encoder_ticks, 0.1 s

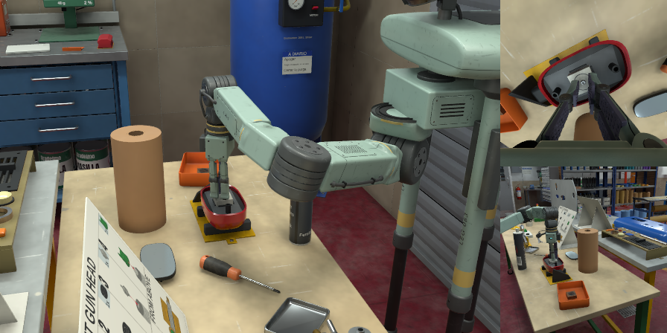R joints -40 101 76 119 73 97 121, 601 -150 95, 0 0 -100, 39 92 0, 15. Torso joints 621. Base. Camera 805 1086 690, -20 -90 -39, -98 21 1
1597,3199,2911,3406,2881,3147,3426,15,621,0,0,2048

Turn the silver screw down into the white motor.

1586,3232,2930,3406,2862,3114,3136,15,621,0,0,2048
